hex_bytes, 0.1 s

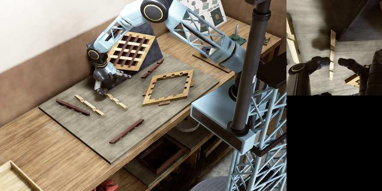R -179 1372 1697, 14 98 12, 72 -18 67, 20, tips 0 -23 158, 30 122 159, 0 21 160, -30 125 157. Camera 1450, 0 64 77, 100 0 0

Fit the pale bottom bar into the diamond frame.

8047FC85F800800800DE0800800800800800800800800800800800800
